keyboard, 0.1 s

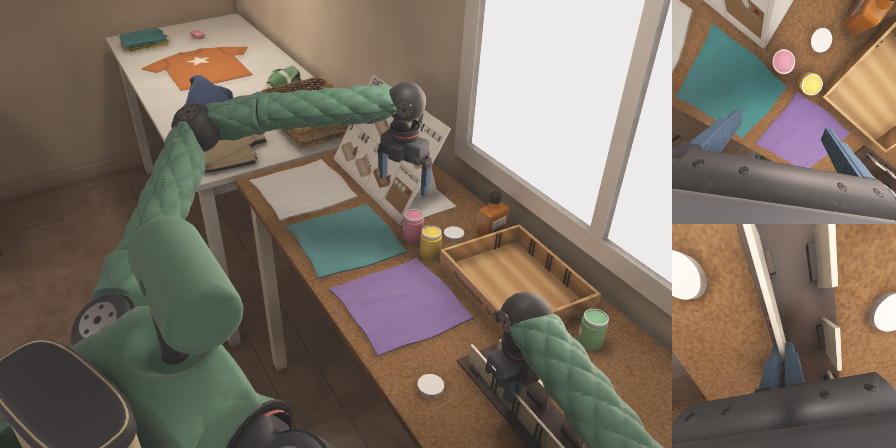R 301 1008 805, 0 100 0, 90 0 43, 5. L 130 827 1304, 0 100 0, 76 0 -65, 110. Base. Camera 1057, -2 59 81, 100 4 0

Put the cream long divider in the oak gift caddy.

R> r9 x5
